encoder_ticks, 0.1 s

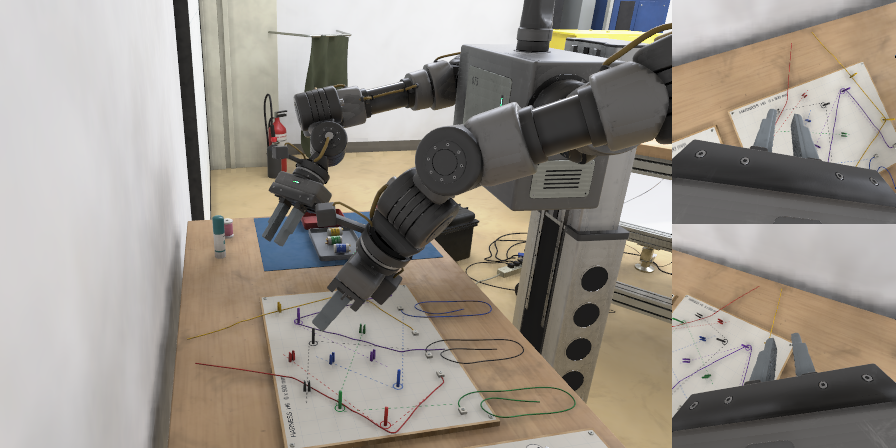R joints 76 2 -75 96 -70 -44 -56, 565 119 130, 53 45 -72, 65 -76 1, 22. L joints -35 114 17 119 -31 0 -76, 505 423 144, 47 -27 -84, -50 -87 0, 22. Torso joints 686. Camera 592 1067 548, -14 -91 -38, -99 14 2
2913,2073,1199,3137,1247,1545,1415,22,1655,3340,2239,3404,1693,2047,1180,22,686

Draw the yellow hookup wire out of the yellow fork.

2919,1963,1164,2964,1249,1519,1476,22,1652,3342,2240,3403,1694,2046,1181,22,686
